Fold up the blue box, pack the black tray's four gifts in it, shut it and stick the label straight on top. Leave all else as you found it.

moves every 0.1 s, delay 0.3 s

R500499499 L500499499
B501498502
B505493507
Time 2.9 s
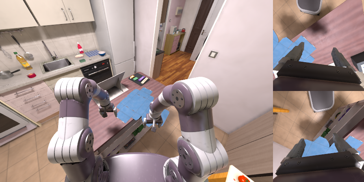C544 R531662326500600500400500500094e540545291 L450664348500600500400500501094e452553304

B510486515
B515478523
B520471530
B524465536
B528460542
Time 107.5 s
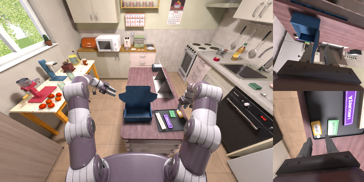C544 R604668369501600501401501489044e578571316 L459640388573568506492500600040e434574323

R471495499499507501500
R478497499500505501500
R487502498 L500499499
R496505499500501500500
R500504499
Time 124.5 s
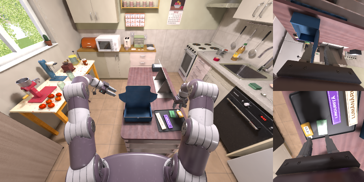C544 R591666369501600500400501500044e571567316 L459640388573568506492500600040e434574323

R501501499500500500500
hold
hold
R508497499500498500500
R517496499500496500500
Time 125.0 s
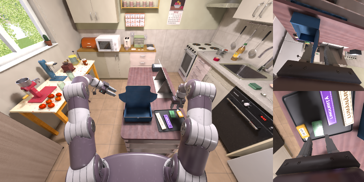C544 R588668369500600500400500503044e569567316 L459640388573568506492500600040e434574323

R526496499501494500500
R531496499501492499500
R529496499501493499500
R522497499501495499500
R512501499501497499500
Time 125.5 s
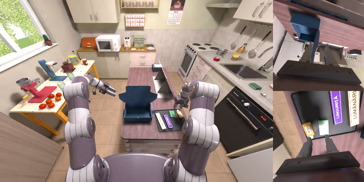C544 R596666369500600501400500496044e573568316 L459640388573568506492500600040e434574323

R504505499
R500504499500500500500
hold
hold
R492498499500502500500
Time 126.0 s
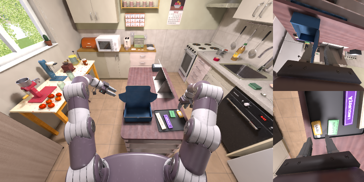C544 R604667369501600501401501489044e578570316 L459640388573568506492500600040e434574324

R483497499500504500500
R473495499499506500500
R468495498499508501500
R470495499499507501500
R477497499499505501500
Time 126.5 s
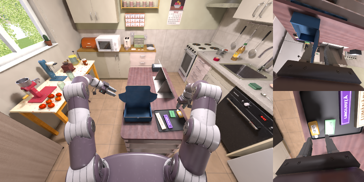C544 R599667369501600501400501493044e576570316 L459640388573568506492500600040e434574323

R487502499500503500500
R496506499
R500504499
R500501499500500501500
hold
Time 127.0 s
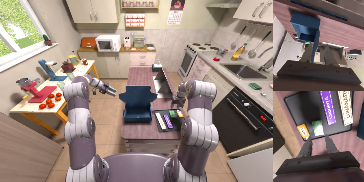C544 R588666369501600500400501503044e569567316 L459640388573568506492500600040e434574324

hold
R508498499500498500500
R517497499500496499500
R526496499501494499500
R531495499501493500500
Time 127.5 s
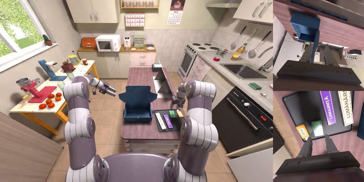C544 R588667369500600500400500502044e569567316 L459640388573568506492500600040e434574323

R529496499501493500500
R522497498501494499500
R512501499
R504505499
R500504499
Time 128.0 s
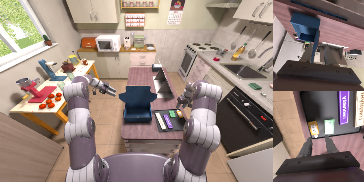C544 R602666369500600501400500491044e576569316 L459640388573568506492500600040e434574323

hold
hold
hold
R492498499500502500500
R483497499500504500500
R474496499499506501500
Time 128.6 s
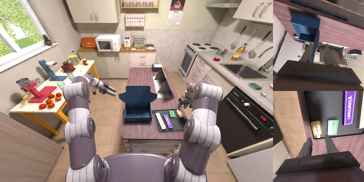C544 R604667369501600501401501489044e578571316 L459640388573568506492500600040e434574323

R469496499499507501500
R471496499499507501500
R477497499499505501500
R488501499500503500500
R496506499500501500500
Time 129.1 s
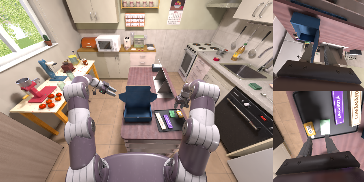C544 R594666369500600501400500498044e572568316 L459640388573568506492500600040e434574323

hold
R500501499
hold
hold
R508498499500498500500
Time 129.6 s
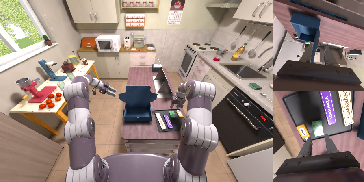C544 R588667369500600500400500503044e569568316 L459640388573568506492500600040e434574323

R518497499501496500500
R527496499501494500500
R532495499501492499500
R529496499501493499500
R522497498501495499500
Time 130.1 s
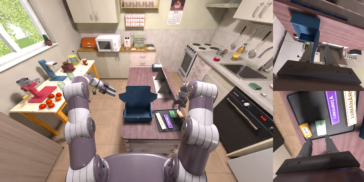C544 R593667369500600500400500499044e571568316 L459640388573568506492500600040e434574323

R512502498
R504505499
R500504499500500500500
hold
hold
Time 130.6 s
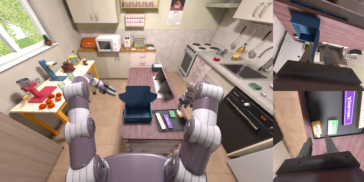C544 R604667369501600501401501489044e577570315 L459640388573568506492500600040e434574324

R500499499
R498499499
R491498499500502500500
R483497499500504500500
R474496499499506500500
R468495499499507501500
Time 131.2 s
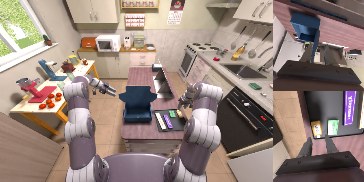C544 R604667369501600501401501490044e578571316 L459640388573568506492500600040e434574323

R470495500499507501500
R477497499499506501500
R487501499
R496506499
hold
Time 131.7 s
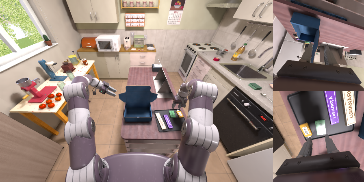C544 R590666369500600500400500501044e571567316 L459640388573568506492500600040e434574324

hold
hold
hold
R508498498501498500500
R517497499501496499500
R526496499501494499500
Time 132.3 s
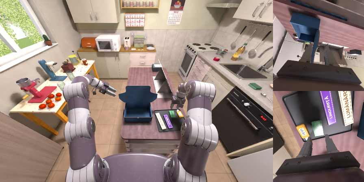C544 R588667369500600499400500503044e569568316 L459640388573568506492500600040e434574323

R531496499501492499500
R530496499501493500500
R523497499501495500500
R512501499500497499500
R503505499
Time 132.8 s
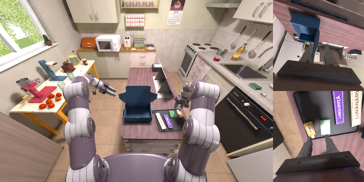C544 R598666369500600501400500494044e574569316 L459640388573568506492500600040e434574323

R500504499
hold
hold
R491498499500502500500
R482497499500504500500
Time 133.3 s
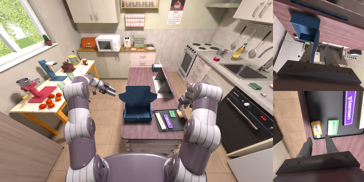C544 R604667369501600501401501489044e578571316 L459640388573568506492500600040e434574323

R473496498500506501500
R469495498499508501500
R471495499499507500500
R477497499499505500500
R488502499500503501500
